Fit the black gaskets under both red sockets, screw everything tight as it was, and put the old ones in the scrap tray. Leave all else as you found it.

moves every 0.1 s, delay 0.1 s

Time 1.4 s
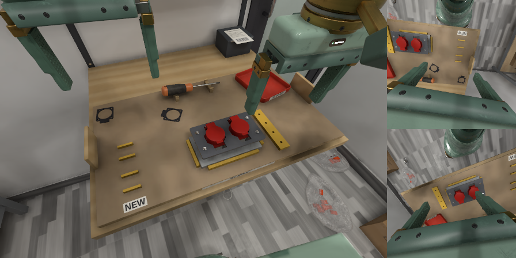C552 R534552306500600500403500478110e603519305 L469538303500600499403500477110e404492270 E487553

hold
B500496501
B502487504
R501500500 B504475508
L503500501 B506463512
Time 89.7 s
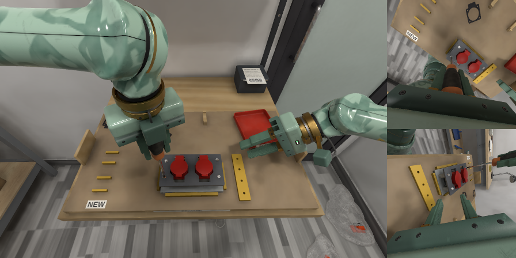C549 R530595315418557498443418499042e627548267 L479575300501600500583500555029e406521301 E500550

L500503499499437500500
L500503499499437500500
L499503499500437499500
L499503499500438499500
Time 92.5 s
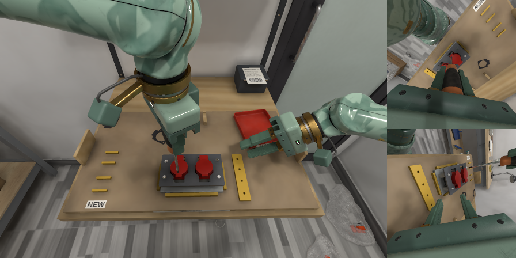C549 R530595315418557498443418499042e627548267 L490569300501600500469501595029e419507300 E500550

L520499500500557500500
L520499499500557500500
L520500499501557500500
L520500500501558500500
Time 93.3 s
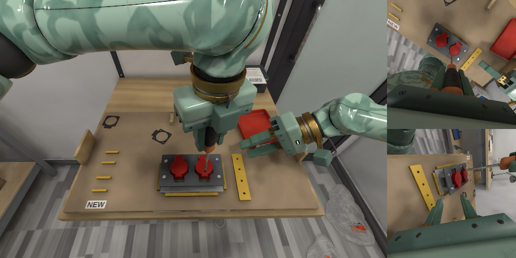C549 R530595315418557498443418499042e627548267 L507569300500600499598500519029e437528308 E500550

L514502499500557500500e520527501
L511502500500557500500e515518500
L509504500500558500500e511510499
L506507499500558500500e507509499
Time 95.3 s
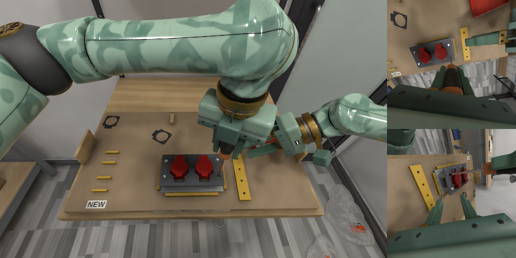C549 R530595315418557498443418499042e627548267 L514576301500600499595500469029e442529308 E500550

L500503499500438499500
L500503500500438499500
L500503500500438500500
L501503500500438500500
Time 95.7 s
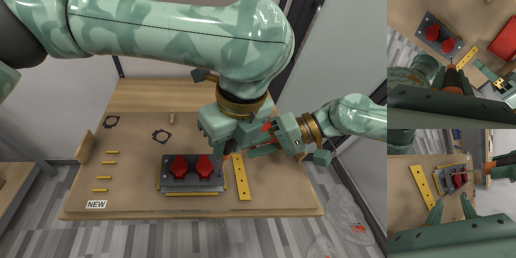C549 R530595315418557498443418499042e627548268 L514576301501600500577500564029e442514305 E500550

L501503499500438500500
L500503499500438499500
L500503500500439499500
L500503500500438499500
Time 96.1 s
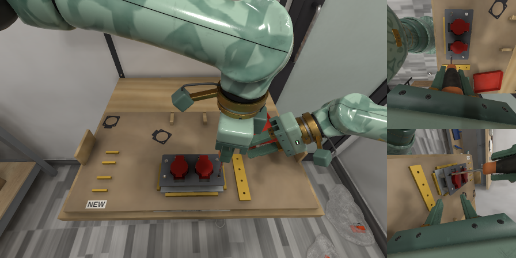C549 R530595315418557498443418499042e627548268 L514576301500600500510500600029e443505302 E500550

L501503499500438499500
L500503499500438499500
L500503499500438499500
L500503500500438500500e512481484
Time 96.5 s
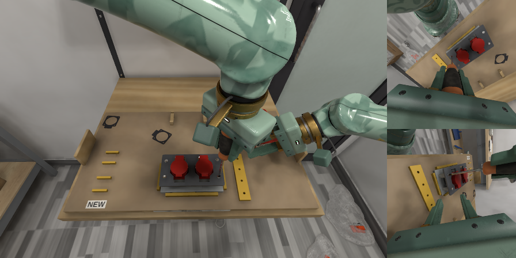C549 R530595315418557498443418499042e627548267 L514576301500600500428500570029e447494295 E500550

L501503500500438500500e509492492
L500503499500438499500e503498498
L500503499500442499500e501500500
L500503500500463499500
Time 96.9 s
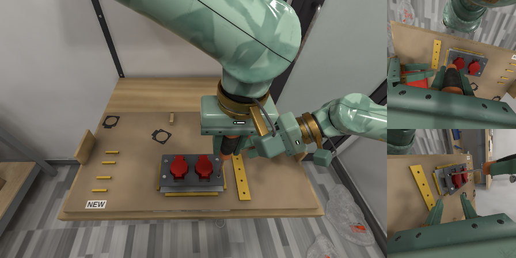C549 R530595315418557498443418499042e627548267 L514576301499600501401499488029e450488291 E500550

L500503500500486500500
hold
L500503499
L500502499
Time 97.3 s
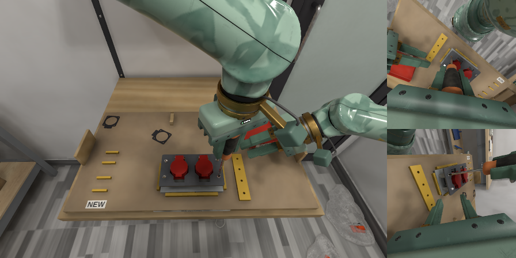C549 R530595315418557498443418499042e627548267 L514576301499600500410499456029e451488290 E500550

L500498499500503499500
L500494499500510500500
L501493499500525500500
L500497500500540500500
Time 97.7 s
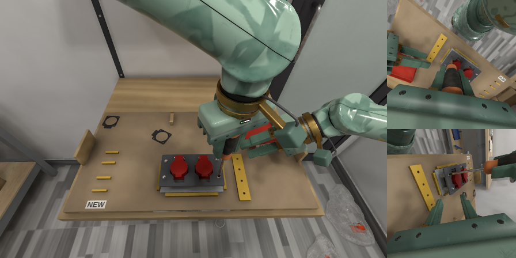C550 R530595315418557498443418499042e627548267 L514575300499600500407500462029e450488290 E500550

L500499500500551500500
L500500500500557500500
L500500499500560501500
L500500499500561501500
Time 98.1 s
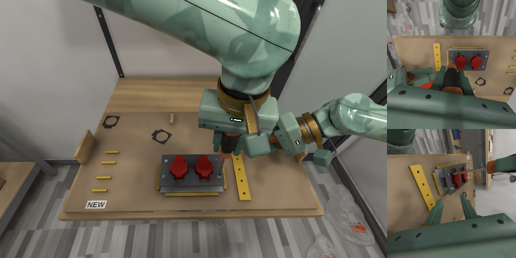C550 R530595315418557498443418499042e627548267 L514574300501600501405500531029e445497297 E500550

L500500499500561501500
L500500500500561500500
L500500499500560500500
L499500499500561501500
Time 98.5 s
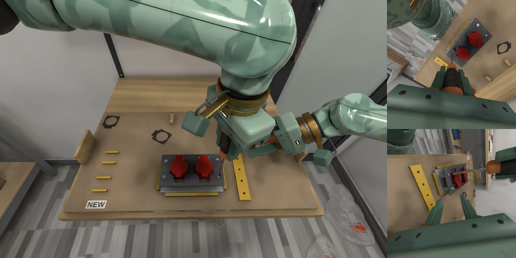C549 R530595315418557498443418499042e627548267 L514574300501600500464500593029e442509303 E500550

L500500499500561501500e501530508
L500500499500560501500
L500500499500561500500
L500500499500561500500e504529504
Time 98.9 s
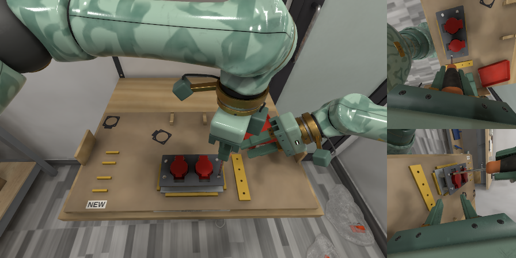C549 R530595315418557498443418499042e627548267 L514575301501600499550500586029e441522307 E500550

L500500499500561500500
L500500499500560501500e506528502
L500499499500561501500
L500499499500561500500
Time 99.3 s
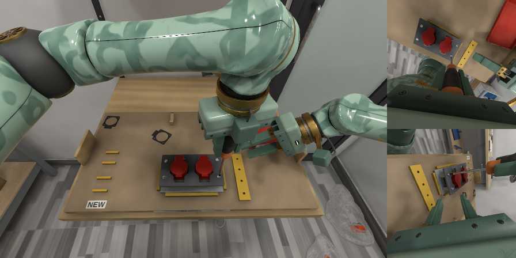C549 R530595315418557498443418499042e627548267 L514575300500600499599500515029e443533308 E500550

L500499499500561500500e505516499
L499500500500561500500e503507499
L499501500500560501500e501503500
L499503499500556500500e501504500
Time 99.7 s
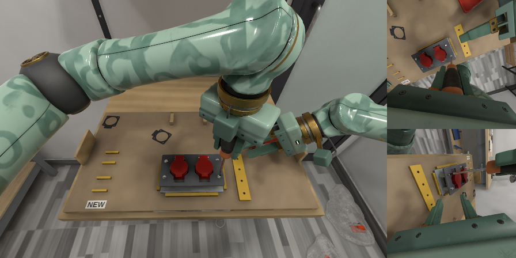C549 R530595315418557498443418499042e627548267 L514574301500600499566500424029e445541308 E500550

L500505499500536500500
L500506500500510500500
L500505499500479500500
L500503499500455499500
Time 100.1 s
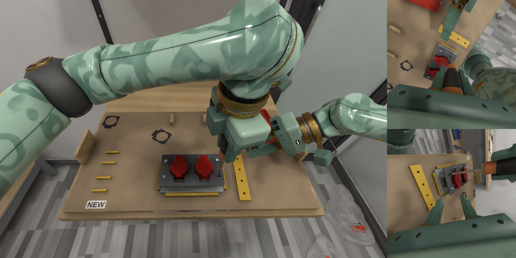C549 R530595315418557498443418499042e627548267 L514576300499600500530500405029e445542308 E500550

L500503499500443499500
L500503500499439500500
L500503499499438500500e496476499
L500503499500437500500
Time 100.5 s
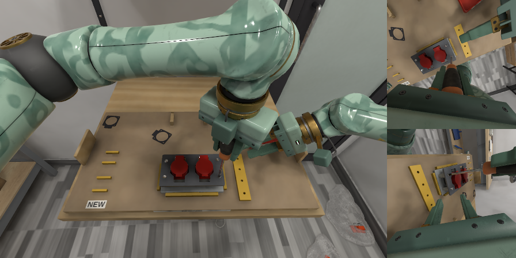C549 R530595315418557498443418499042e627548267 L514576301500600499591500459029e442530308 E500550

L500503499500437500500e498480498
L500503500499438500500
L500503500499438500500
L500503499500438499500
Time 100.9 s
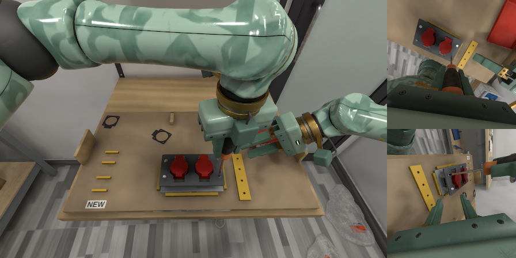C549 R530594315418557498443418499042e627548267 L514576300500600500594500535029e442522307 E500550

L500503499500437500500
L500503499500437500500e503475492
L500503499500437500500
L500503499500438499500
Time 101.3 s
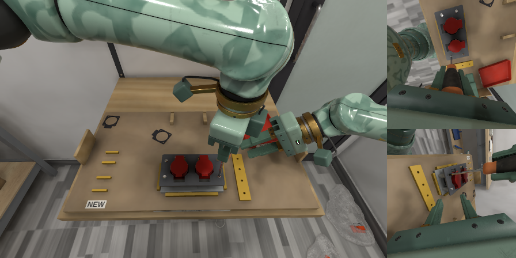C549 R530595315418557498443418499042e627548267 L514576300501600500531500595029e442510304 E500550

L500503500500438499500
L500503500499438499500
L500503500500438499500
L500503499500437499500
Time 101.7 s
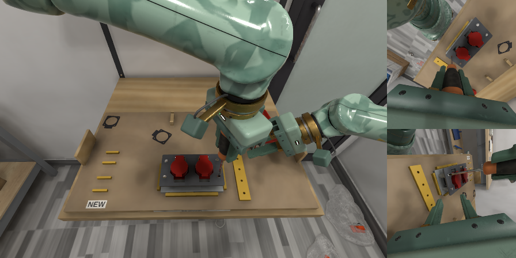C549 R530595315418557498443418499042e627548268 L514576301501600500446500584029e444500299 E500550

L500503499500437500500
L500503499500438500500e513481484
L500503499500438499500e507492492
L500503499500441499500e503499498
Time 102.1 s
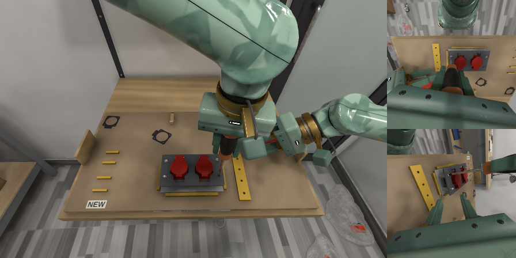C549 R530595315418557498443418499042e627548268 L514576301500600501401500510029e449489292 E500550

L500503500500462499500
L500503500500485499500
hold
L500503500500499500500
